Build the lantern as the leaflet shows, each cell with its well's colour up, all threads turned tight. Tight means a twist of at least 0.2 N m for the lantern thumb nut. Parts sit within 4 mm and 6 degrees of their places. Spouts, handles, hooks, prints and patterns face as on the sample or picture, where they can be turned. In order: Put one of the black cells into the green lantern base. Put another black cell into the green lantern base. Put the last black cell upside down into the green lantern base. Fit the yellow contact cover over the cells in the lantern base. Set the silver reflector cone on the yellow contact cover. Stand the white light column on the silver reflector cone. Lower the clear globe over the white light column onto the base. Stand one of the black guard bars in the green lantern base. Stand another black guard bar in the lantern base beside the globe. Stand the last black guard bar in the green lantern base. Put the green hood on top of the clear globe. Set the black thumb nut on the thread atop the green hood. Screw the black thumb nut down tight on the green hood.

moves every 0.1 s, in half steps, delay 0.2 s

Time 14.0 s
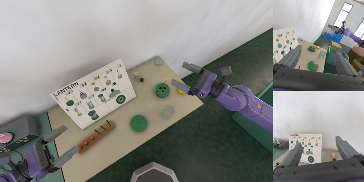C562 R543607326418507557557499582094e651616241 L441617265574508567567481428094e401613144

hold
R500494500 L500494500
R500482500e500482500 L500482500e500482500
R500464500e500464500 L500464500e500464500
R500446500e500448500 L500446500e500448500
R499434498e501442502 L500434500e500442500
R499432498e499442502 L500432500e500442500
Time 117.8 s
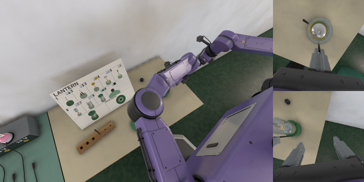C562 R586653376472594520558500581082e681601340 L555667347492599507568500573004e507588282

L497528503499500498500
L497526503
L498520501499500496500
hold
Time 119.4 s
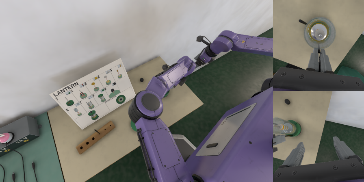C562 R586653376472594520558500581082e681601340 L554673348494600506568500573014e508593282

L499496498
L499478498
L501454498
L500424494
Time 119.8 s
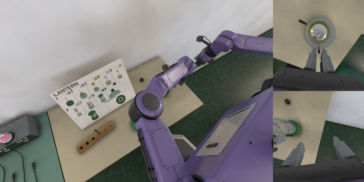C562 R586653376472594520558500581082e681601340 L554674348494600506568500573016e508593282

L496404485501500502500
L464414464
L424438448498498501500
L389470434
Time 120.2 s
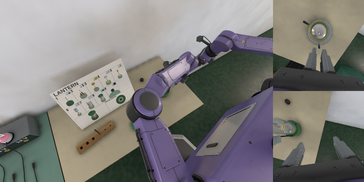C562 R586653376472594520558500581082e681601340 L554664347494600506568500573016e506587281

L372488431495496497518
L365500428495496497500
L365504428495494497500
L366504426
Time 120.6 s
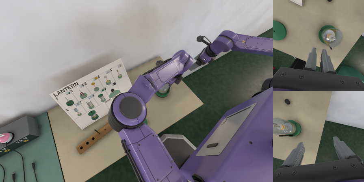C562 R586653376472594520558500581082e681601340 L541656339494600506568500574018e492581273

L366504426496496499500
L366506424496496499500
L366506424494496500500
L365506422494496500500
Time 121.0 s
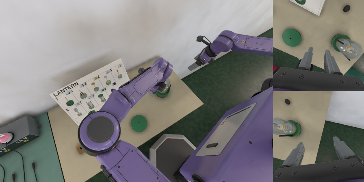C562 R586653376472594520558500581082e681601340 L520657328495600504566500575034e477579259

L367506422494496500500
L369506419495496497500
L373506418495496497500
L372506416495494497500
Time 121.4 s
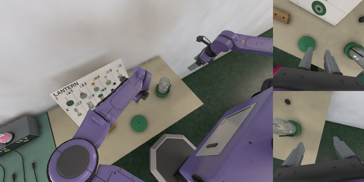C562 R586653376472594520558500581082e681601340 L499657316495600501564502577034e467578243

L374508416
L374508416496494499500
L374506416496496499500
L375506413496496499500
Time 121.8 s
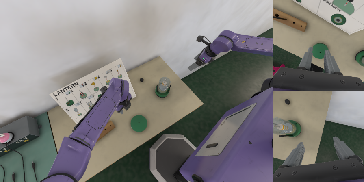C562 R586653376472594520558500581082e681601340 L479658304497600499562502578034e462578226

L376506415496496499500
L378516415496496499500
L386524421496496499500
L416540442
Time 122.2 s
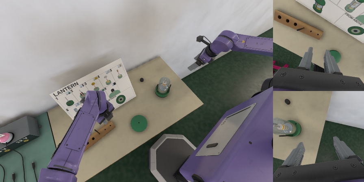C562 R586653376472594520558500581082e681601340 L459659291498600497560503580034e461579212

L449550464
L477542485
L493526496
hold
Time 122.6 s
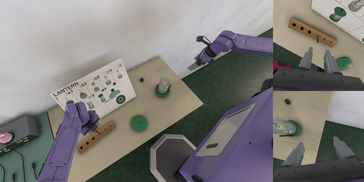C562 R586653376472594520558500581082e681601340 L444664281499600496559504581034e461582206

hold
hold
L500512500500500500483
L500526500
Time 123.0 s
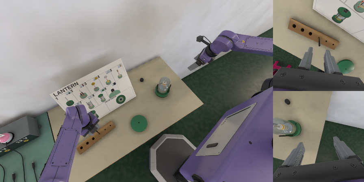C562 R586653376472594520558500581082e681601340 L443668280499600495559504581034e461583206

L500538500
L500544500
L500542500
L500538500
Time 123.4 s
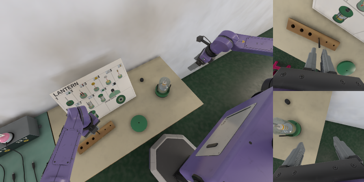C562 R586653376472594520558500581082e681601340 L443672280499600495559505581017e460584207

L499526498
hold
hold
L502502499500500500483
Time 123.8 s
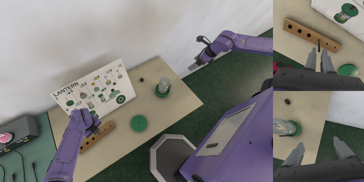C562 R586653376472594520558500581082e681601340 L443677280499600495559505581017e460586208

hold
hold
L500500500
hold
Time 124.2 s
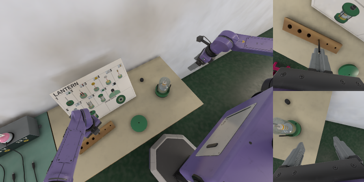C562 R586653376472594520558500581082e681601340 L443678280499600495559505581004e460587208

hold
L501478502
L502454501
L515424496
L533410483
L557416466
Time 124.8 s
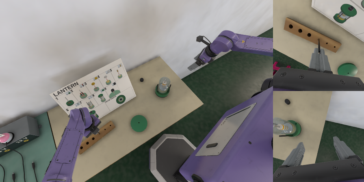C562 R586653376472594520558500581082e681601340 L443674280499600495559505580004e460586208

L574432451
L575454449
L563472456
L540484473
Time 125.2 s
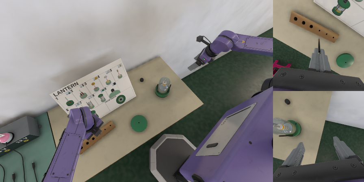C562 R586653376472594520558500581082e681601340 L452661275498600496559504581004e462582199

L521494486
hold
hold
hold
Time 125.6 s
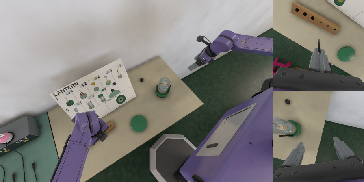C562 R586653376472594520558500581082e681601340 L458658271499600495559504581004e464582192

B500500499
B502500490
B505500474
L501500504 B509500456
R503502503 B512499442
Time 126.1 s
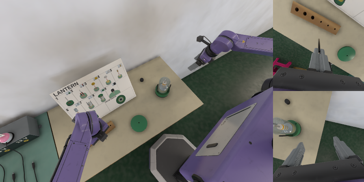C562 R587653376472594520559500581082e682601339 L458659271499600495560504580004e463582193

B514499434
R504502501500502500500 L501500504 B514499432
R502500499 B513499437
B511499446
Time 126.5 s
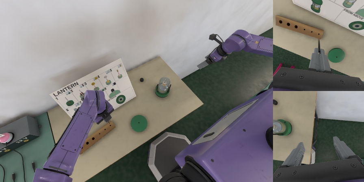C562 R605653378476594524571500571082e693602327 L462659296498600495571504570004e454582217

R499498498500500500500 B508500461
B504500479
R498498499 L497500497
R495498497 L497500495
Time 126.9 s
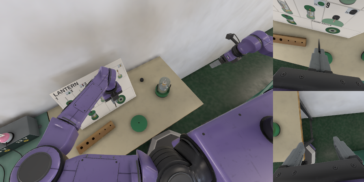C562 R623653378480594528581500558082e702602314 L469659319497600496581505558004e449581243

hold
R498500501
hold
hold
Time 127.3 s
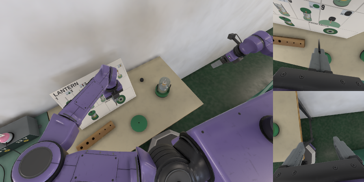C562 R624653378480594528582500557082e703601313 L469659320497600496582504557004e449582244

hold
hold
L508500506500510500500
L516500514500520500500
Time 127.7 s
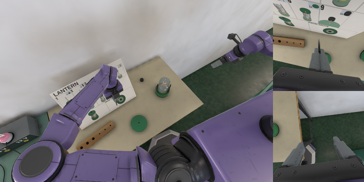C562 R624653378481594528582500557082e703601313 L469659320497600496582505557004e449582244

L527500524500534500500
L535500530500544500500
L540498533499550498500
L540498535501552498500
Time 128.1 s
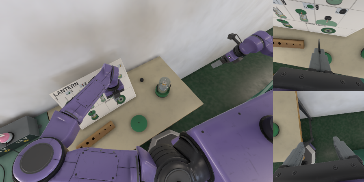C562 R624653378481594528582500557082e703601313 L471659322497600496586505550004e449581247

L540498535501552498500
L542500534502554499500
L542500534500554500500
L542500534500554500500
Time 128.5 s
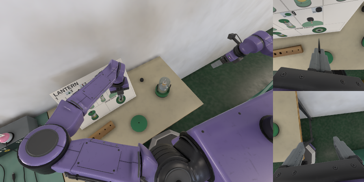C562 R624653378481594528582500557082e703601313 L477659327497600497597504525004e451578254

L543500536499552498500
L541500537501552498500
L541500537501552498500
L540500535502554499500
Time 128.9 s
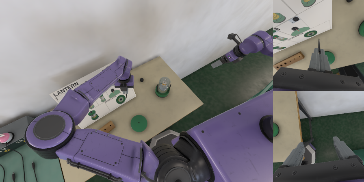C562 R624653378481594528582500557082e703601313 L484659332496600498600504496004e453576261

L542498534500554500500
L542498534500554500500
L542498534499552498500
L542500534501552498500
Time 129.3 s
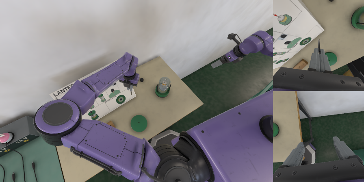C562 R624653378481594528582500557082e703601313 L490659338496600499594503467004e456575268

L540500533501552498500
L540500533500552500500
L540500533500554500500
L540500533500554500500
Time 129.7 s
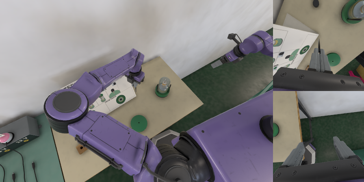C562 R624653378481594528582500557082e703601313 L497659343497600500581503442004e459574275

L542500532500554500500
L539500531500552500500
L539500529499552498500
L537500529499552498500
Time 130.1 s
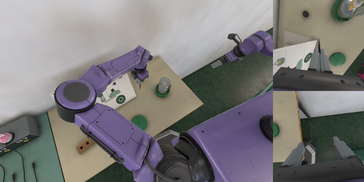C562 R624653378481594528582500557082e703601313 L503659348497600501561502421004e463574281

L539498529499552498500
L539498529502554499500
L539500529502554499500
L538500527500554500500
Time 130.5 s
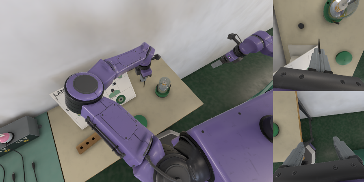C562 R624653378481594528582500557082e703601313 L509659353498600501537502407004e467574287

L538502527500552500500
L536500528500552500500
L536500526500552500500
L536500526500552500500
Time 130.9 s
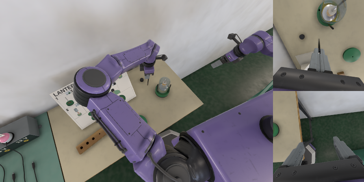C562 R624653378481594528582500557082e703601313 L515659357498600502508502400004e471574292

L536500526500552500500
L535500524500554500500
L535500524500554500500
L535500524500554500500
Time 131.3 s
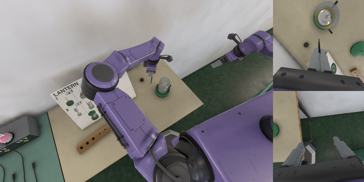C562 R624653378481594528582500557082e703601313 L521659361499600502480502402004e476574296

L533500524500552500500
L535500524500552500500
L535500522500552500500
L535500522500552500500
